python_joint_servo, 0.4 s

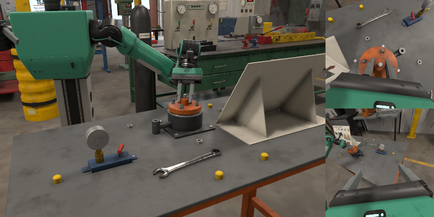R joints 68 48 -39 141 -103 72 34, 445 -81 336, 47 70 -53, 82 -58 -4, 110. L joints -18 52 40 119 -108 86 -14, 456 538 109, 55 -18 -81, -32 -95 0, 31. Torso joints 652. Base. Camera 1394 374 426, -94 8 -35, 9 100 -2
right.servo_j([1.194, 0.841, -0.689, 2.459, -1.793, 1.262, 0.588])
right.gripper.move(0.110)
left.servo_j([-0.311, 0.910, 0.695, 2.085, -1.881, 1.493, -0.242])
left.gripper.move(0.031)
torso.move(0.652)
base.move(0.000, 0.000, 0.000)

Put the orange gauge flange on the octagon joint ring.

right.servo_j([1.194, 0.840, -0.690, 2.458, -1.794, 1.263, 0.588])
left.servo_j([-0.308, 0.913, 0.689, 2.080, -1.880, 1.490, -0.242])
left.gripper.move(0.048)
